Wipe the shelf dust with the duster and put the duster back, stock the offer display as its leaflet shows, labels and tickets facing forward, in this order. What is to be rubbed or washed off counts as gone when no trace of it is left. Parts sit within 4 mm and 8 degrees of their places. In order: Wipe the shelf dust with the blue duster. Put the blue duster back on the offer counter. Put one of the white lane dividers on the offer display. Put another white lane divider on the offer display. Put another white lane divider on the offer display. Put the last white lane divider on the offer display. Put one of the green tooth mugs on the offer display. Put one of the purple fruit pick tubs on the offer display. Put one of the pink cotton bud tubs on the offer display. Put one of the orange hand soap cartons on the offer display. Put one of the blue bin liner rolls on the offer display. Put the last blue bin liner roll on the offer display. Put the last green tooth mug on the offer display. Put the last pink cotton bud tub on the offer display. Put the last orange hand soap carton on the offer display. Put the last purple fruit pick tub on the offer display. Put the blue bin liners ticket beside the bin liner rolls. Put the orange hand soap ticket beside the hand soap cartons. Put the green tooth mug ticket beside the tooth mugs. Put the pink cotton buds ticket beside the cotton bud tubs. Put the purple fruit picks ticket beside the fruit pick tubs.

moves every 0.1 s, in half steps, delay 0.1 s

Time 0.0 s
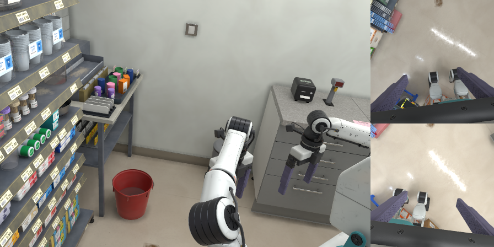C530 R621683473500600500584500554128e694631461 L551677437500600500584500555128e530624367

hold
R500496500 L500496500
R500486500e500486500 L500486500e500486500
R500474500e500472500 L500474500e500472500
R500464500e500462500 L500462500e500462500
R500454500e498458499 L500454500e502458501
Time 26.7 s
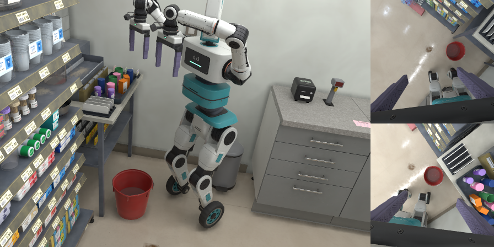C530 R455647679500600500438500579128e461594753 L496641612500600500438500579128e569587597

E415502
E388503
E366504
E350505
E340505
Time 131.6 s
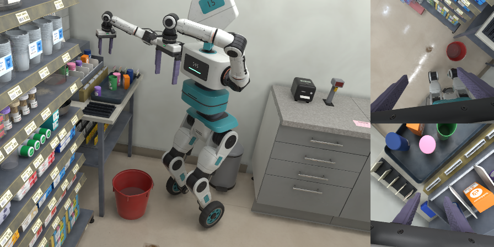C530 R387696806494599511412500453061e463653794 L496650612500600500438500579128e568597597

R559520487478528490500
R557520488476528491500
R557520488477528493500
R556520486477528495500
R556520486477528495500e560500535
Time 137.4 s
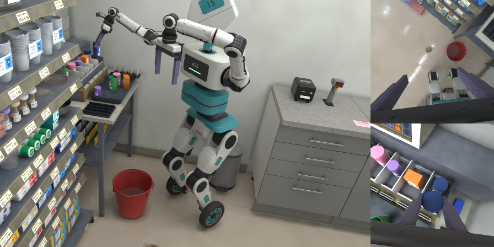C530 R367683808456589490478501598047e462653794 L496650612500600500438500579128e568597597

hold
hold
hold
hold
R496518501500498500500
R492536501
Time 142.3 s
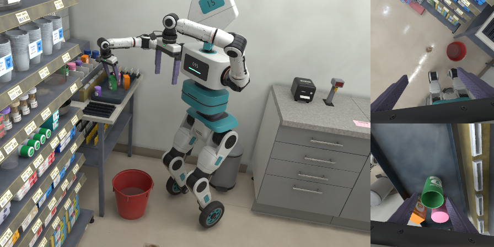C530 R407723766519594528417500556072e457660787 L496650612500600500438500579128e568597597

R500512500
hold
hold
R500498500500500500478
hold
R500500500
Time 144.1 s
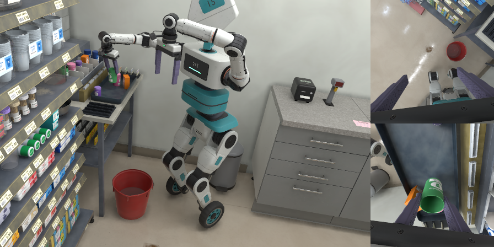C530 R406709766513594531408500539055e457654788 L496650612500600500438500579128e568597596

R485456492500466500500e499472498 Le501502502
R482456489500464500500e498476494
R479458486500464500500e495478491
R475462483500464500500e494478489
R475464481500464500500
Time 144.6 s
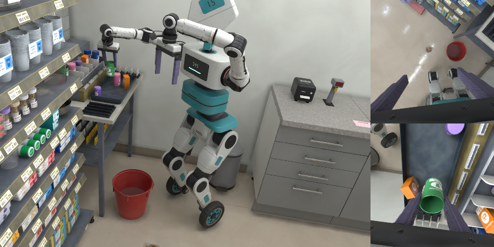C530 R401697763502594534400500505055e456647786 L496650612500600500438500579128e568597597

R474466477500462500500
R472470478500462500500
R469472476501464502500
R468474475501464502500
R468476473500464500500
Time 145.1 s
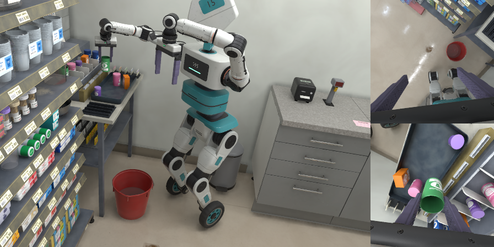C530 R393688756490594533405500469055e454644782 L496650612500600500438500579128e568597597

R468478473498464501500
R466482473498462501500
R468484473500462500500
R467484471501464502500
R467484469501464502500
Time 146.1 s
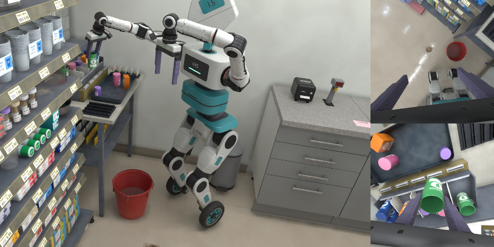C530 R374679740471594517449500414055e449639773 L496650612500600500438500579128e568597597

R463494466501462502500
R463496466498462501500
R463498466498464501500e492488475
R463500466501464502500e491492473
R463504464501464502500e487502468
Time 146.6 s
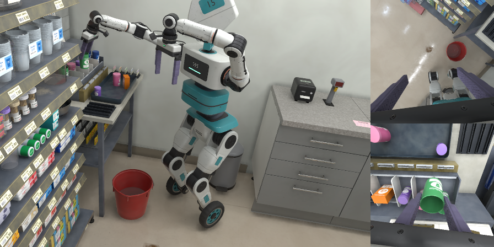C530 R364678730467594506482500402055e446637765 L496650612500600500438500579128e568597597

R465512465500464500500
R468518466500464500500
R472520473499470503500
R484520484499478503500
R494516494501486502500
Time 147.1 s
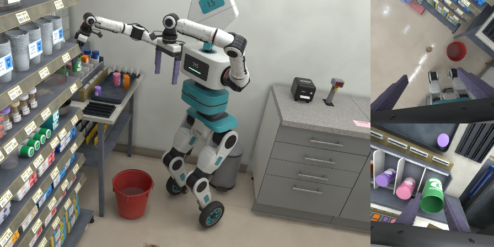C530 R356682722466594496512500401055e443638758 L496650612500600500438500579128e568597597

R497508499500494500500
hold
hold
hold
R496516501500496500500
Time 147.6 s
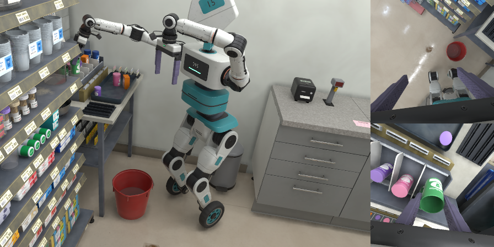C530 R355684721466594494519500402055e443639758 L496650612500600500438500579128e568597597

R490536503500494500500
R490548503500496500500
R494550502500496500500
R498546501
R498540501
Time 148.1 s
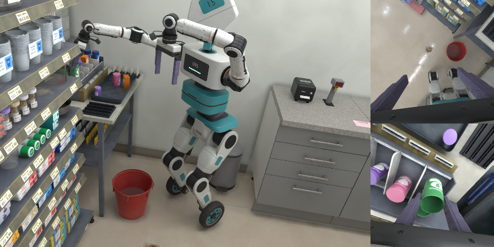C530 R354694722467594493522500403055e443643759 L496650612500600500438500579128e568597597

R500530500
R502522499500500500514
R500510500
hold
hold
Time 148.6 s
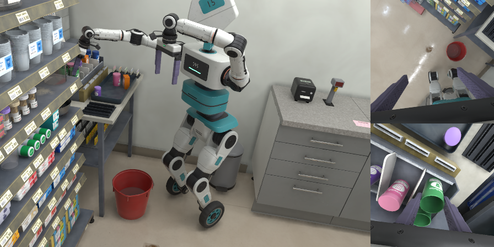C530 R353701722467594492523500403055e443646760 L496650612500600500438500579128e568597597

hold
hold
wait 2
R500474500
R503448501500500500497
R509446510500502500500
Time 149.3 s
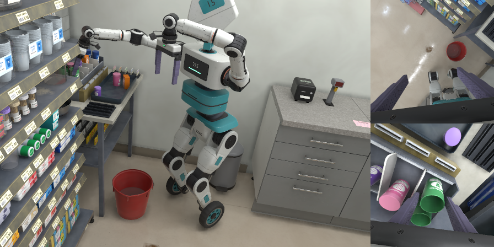C530 R353697722467594492523500403069e443644759 L496650612500600500438500579128e568597597

R521464525500504500500
R541490548500506500500
R557512565500508500500
R564526572499508498500
R565532571499508498500
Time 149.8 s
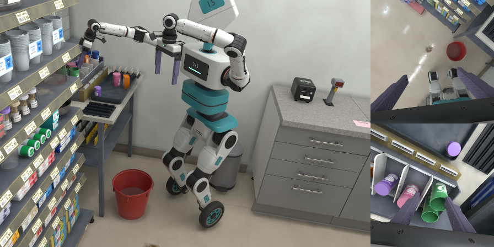C530 R364693733466594494518500402066e451647778 L496650612500600500438500579128e568597597

R565536569499508498500
R564536572499510498500
R564536574499510498500
R565536571499510498500
R565536571499510498500
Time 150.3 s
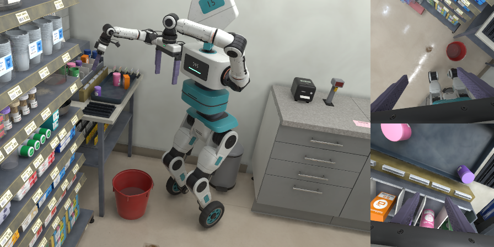C530 R382703753465594497509500400066e468655799 L496650612500600500438500579128e568597597

R564534572501508497500e570532546
R564532572501508497500e573536541
R565530569499510498500e575534536
R562526568499510498500
R559522563499508498500
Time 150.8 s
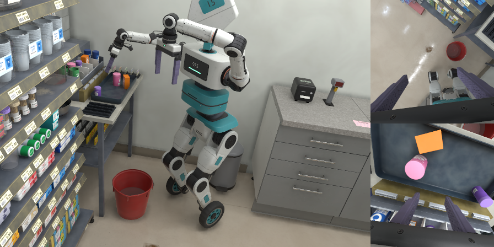C530 R400712773466594500499500400066e489664810 L496650612500600500438500579128e568597597

R546516550
R531510536502504499500
R516504518
hold
hold
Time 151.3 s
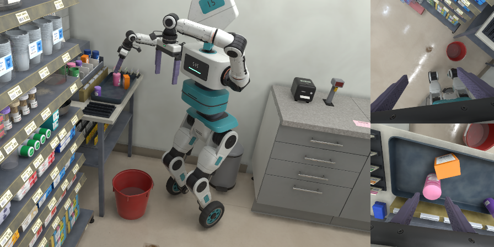C530 R409715783466594502496500400066e499665813 L496650612500600500438500579128e568597597

hold
R497518503e499510498
R495534504
R494540502
R498538501
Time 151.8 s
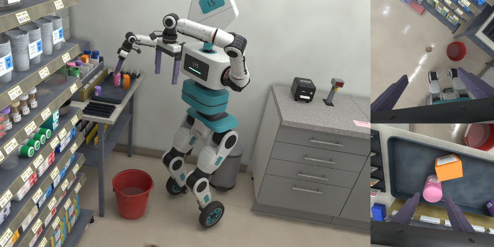C530 R408719784466594502496500400066e499666813 L496650612500600500438500579128e568597597

R500528500
R500520500
hold
R500502500
R502500499500500500482
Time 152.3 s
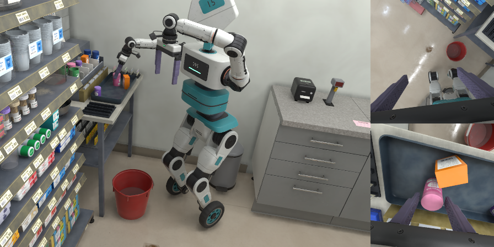C530 R408725784466594502496500400066e499666813 L496650612500600500438500579128e568597597

hold
hold
hold
hold
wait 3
R500474500
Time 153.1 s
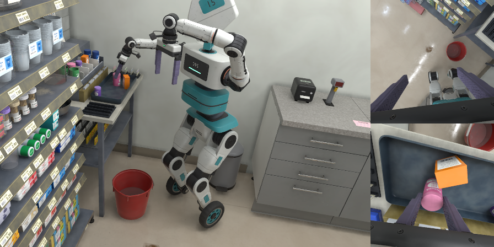C530 R408725784466594502496500400053e499666813 L496650612500600500438500579128e568597597

R498444501e493502498
R494422496e482500495
R486410490500502500500e466490492
R472410480e445480486
R460418469499504498500
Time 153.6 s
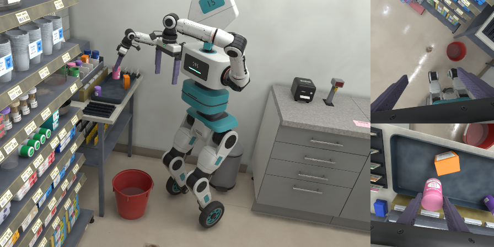C530 R406709783466594502495500400053e495666812 L496650612500600500438500579128e568597597

R448430458
R440438452
R434448448501504502500
R431458443
R428466440501502502500
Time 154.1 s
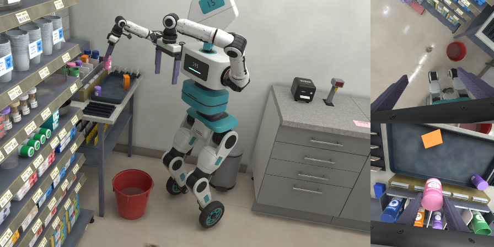C530 R390689769467594502492499400053e470655800 L496650612500600500438500579128e568597597

R426472440501504502500
R424480441
R424488441501502502500e443468430
R426496442501502504500
R432500447501502504500
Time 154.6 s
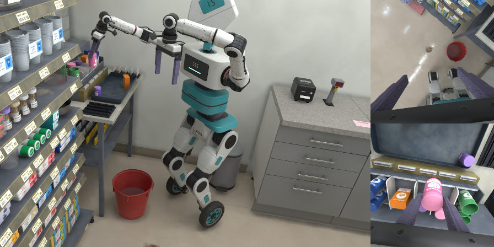C530 R371684754468595503490500401053e455648785 L496650612500600500438500579128e568597597

R448506458501502502500
R463504472
R482502489
R493500498
hold
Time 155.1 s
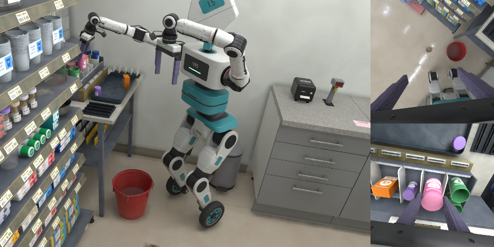C530 R359684744467594504488500401053e447644770 L496650612500600500438500579128e568597597

hold
R496518501
R490536503
R490548503
R494550502
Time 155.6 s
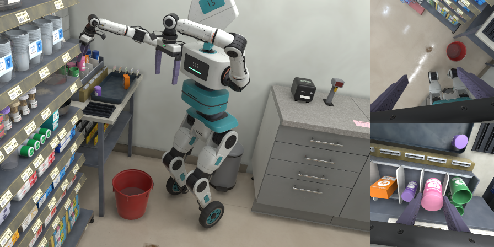C530 R357690744467594504488500401053e447646770 L496650612500600500438500579128e568597597

R498546501501500502500
R499540498
R499530498
R500520500500500500512
R500510500
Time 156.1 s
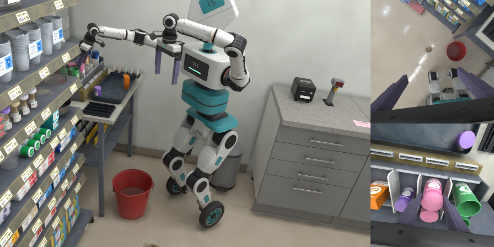C530 R357700744466594504488500401053e447650772 L496650612500600500438500579128e568597597

hold
hold
hold
hold
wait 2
R500472500
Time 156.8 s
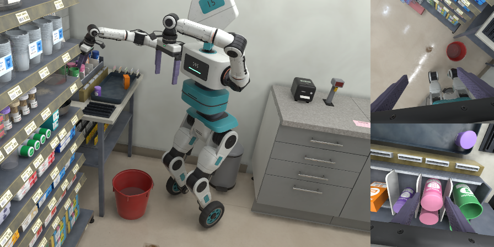C530 R357701744466594505488500401065e447650772 L496650612500600500438500579128e568597597

R503448503499498498505
R520454508500494494500
R541476516499492490500
R566500527499488484500
R586520537499484479500
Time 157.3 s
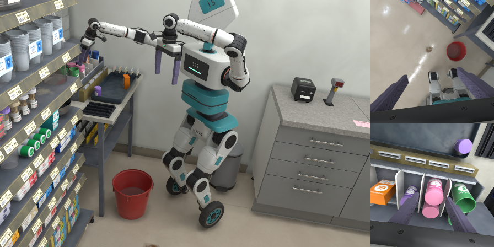C530 R363693747471596502493500400070e450648777 L496650612500600500438500579128e568597597

R595532538498482475500
R595538540499482473500
R595540540502480474500
R595540540502480474500
R595538540503480472500
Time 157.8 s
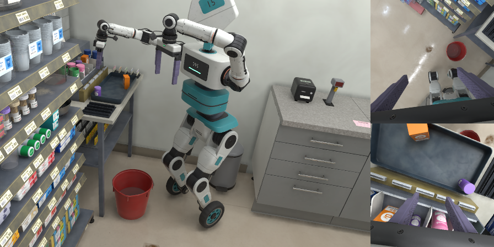C530 R386701757490600500509501400070e458652789 L496650612500600500438500579128e568597597

R596538542503480472500
R596536542504482473500
R594532543505482475500
R592530542507482477500e539512529
R585526540506484479500e536514526 Le499504503
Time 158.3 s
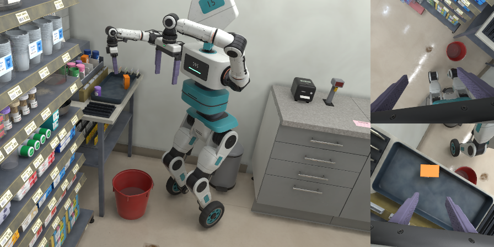C530 R413711768513599504527500404070e470654800 L496650612500600500438500579128e568597597

R567516531505488484500e532508519
R547508520503494489500e523504511
R525506511502496493500
R508502504
hold
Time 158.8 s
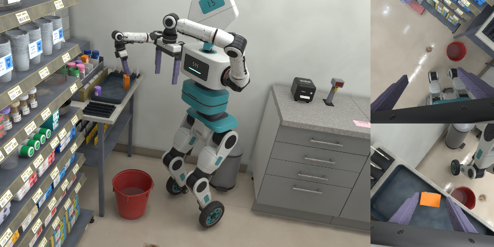C530 R429715776525596510537500407070e477657805 L496650612500600500438500579128e568597597

hold
R496516501
R492534502
R494540502
R498536501
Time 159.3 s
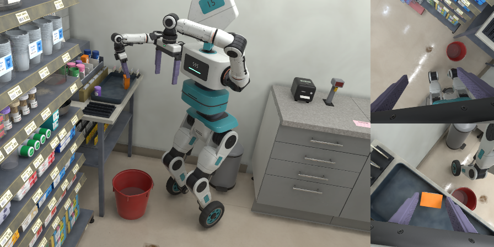C530 R428720776526596510537500407070e477657805 L496650612500600500438500579128e568597597

R498528501
R500520500
R500510500
hold
hold
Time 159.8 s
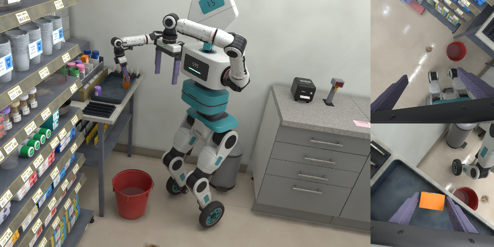C530 R428725776526596510537500407070e477656805 L496650612500600500438500579128e568597597

R500500500500500500481
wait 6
R500500500500500500494
hold
hold
R500470500
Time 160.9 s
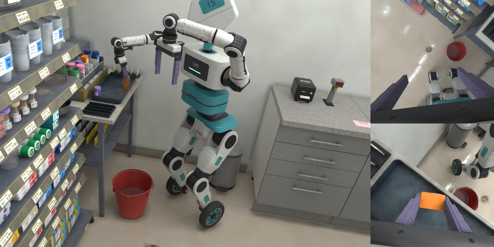C530 R428725776526596510537500407056e477656805 L496650612500600500438500579128e568597597

R500442500500498500500
R496438501500486500500
R490450503499472498500
R485460505499466498500
R481466506500464500500
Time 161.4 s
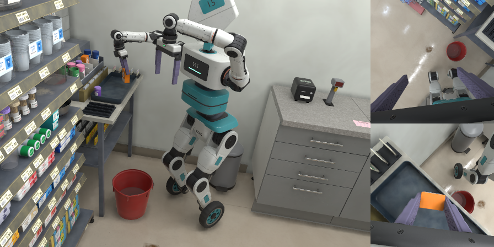C530 R426711777524596514553499415056e475656804 L496650612500600500438500579128e568597597

R478468505500462500500
R475470506502462499500e486484490 Le502500499
R473472507500464500500e488478489
R473476507500464500500e489480493 Le501498497
R473476507501464502500e491484492
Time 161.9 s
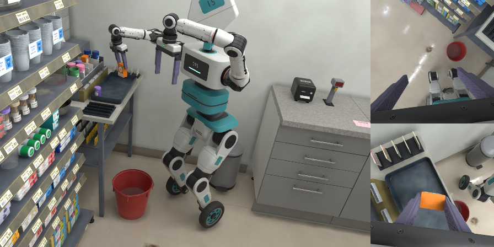C530 R419703779517596521580499439056e471652801 L496650612500600500438500579128e568597596

R472478505501464502500e491490492 Le499500498
R470476504501462502500e491492492 Le499502498
R470480506500462500500e491494490 Le499504498
R471480507500464500500e491498490
R470480506500464500500e491500492 Le500502500
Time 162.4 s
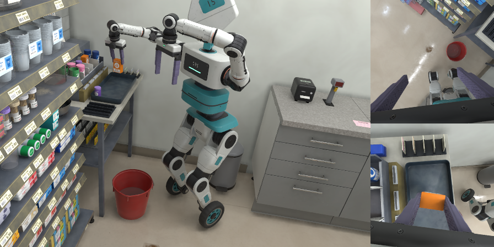C530 R411697781508596526596499471056e469650799 L496650612500600500438500579128e568597596

R470480504501464502500e492500490
R470482506501464502500e494504494
R468480506500462500500e494506494
R470480504500464500500e489516491
R472484503500468500500e492518494
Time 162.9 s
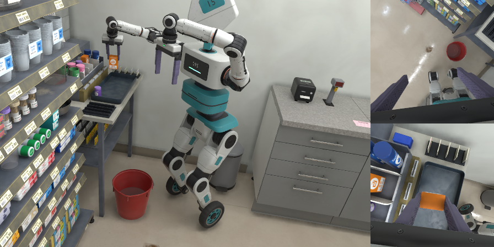C530 R403693782500596527600500503056e467651797 L496650612500600500438500579128e568597596

R476488504500472500500e507458502 Le500502500
R478488503500474500500e514428504
R468480498501462502500e514416498 Le502498508
R457474491501454502500e510418491
R463480495501460502500e503446489
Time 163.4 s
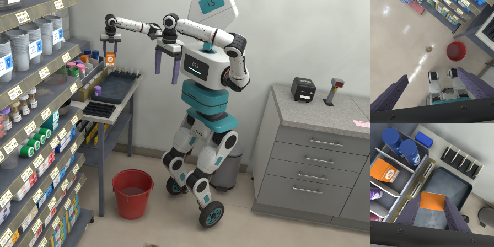C530 R396689783491596526595500533056e468643797 L496650612500600500438500579128e568597597

R465486503498464501500
R466486507498464501500
R468486506500464500500
R466486505501462502500
R465486503501462502500
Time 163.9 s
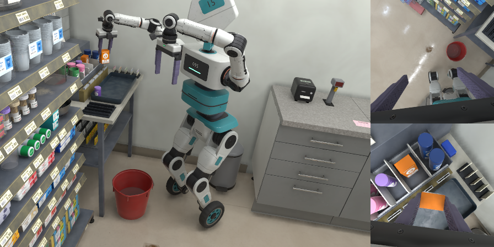C530 R386685784483596521577500564056e467634795 L496650612500600500438500579128e569597597

R465486503500464500500
R466488505500464500500
R465490503501464502500
R463490504501462502500
R461492504501462502500
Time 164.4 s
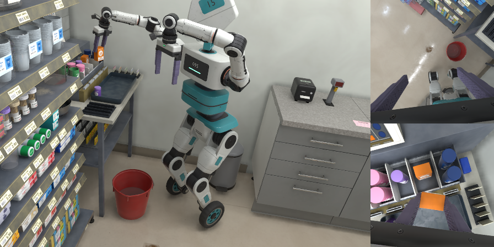C530 R375682785476596512546500589056e464630790 L496650612500600500438500579128e569597597

R461496502501464502500
R463504502500466500500
R469510502500468500500
R480512502501474502500
R490512501501482502500
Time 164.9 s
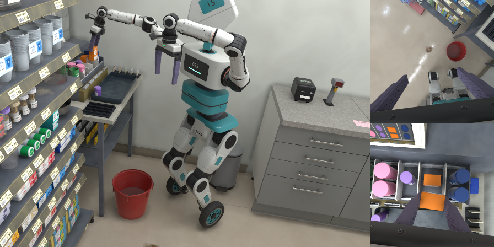C530 R367684785473596504516500599056e459630784 L496650612500600500438500579128e569597597

R498508501
R500502500500498500500
hold
hold
R496516501
R490536501
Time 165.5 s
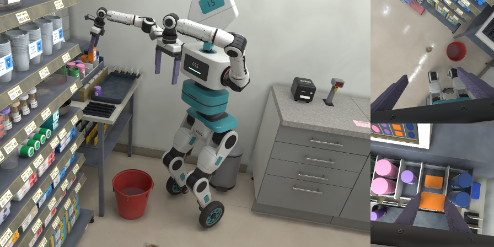C530 R366685785473596503513500599056e459631784 L496650612500600500438500579128e569597597

R490548501
R494548500
R497544499
R500538500e497522509
R500530500
